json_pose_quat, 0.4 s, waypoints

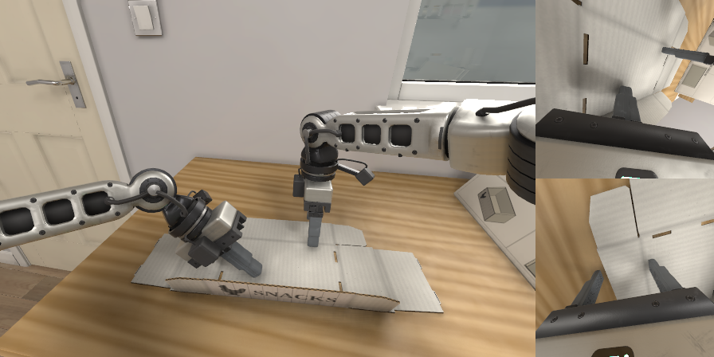R 551 -76 796, -5 0 -100, -99 9 5, 80. L 435 39 798, -2 -69 -72, -6 -72 69, 0. Base. Camera 131 4 1143, 87 3 -48, 4 -100 0
{"right": {"position": [0.551, -0.076, 0.796], "rotation": [0.017, 0.674, -0.738, -0.018], "gripper": 0.080}, "left": {"position": [0.435, 0.039, 0.798], "rotation": [0.375, 0.926, -0.034, 0.001], "gripper": 0.000}, "base": [0.000, 0.000, 0.000]}

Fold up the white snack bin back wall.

{"right": {"position": [0.537, -0.075, 0.792], "rotation": [0.015, 0.674, -0.739, -0.017]}, "left": {"position": [0.440, 0.038, 0.775], "rotation": [0.375, 0.926, -0.036, -0.002]}}
